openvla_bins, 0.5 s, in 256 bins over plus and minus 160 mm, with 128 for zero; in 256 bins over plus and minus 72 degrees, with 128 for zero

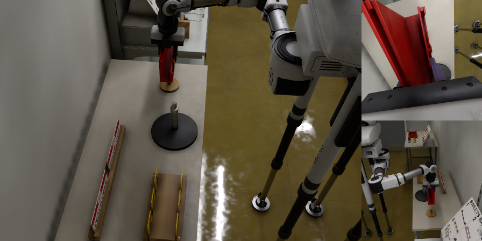R -46 -228 1364, -2 64 77, 100 8 -4, 38. Base. Camera 1845, 1 -64 -77

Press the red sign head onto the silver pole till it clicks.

137 178 50 128 129 128 66 128 128 128
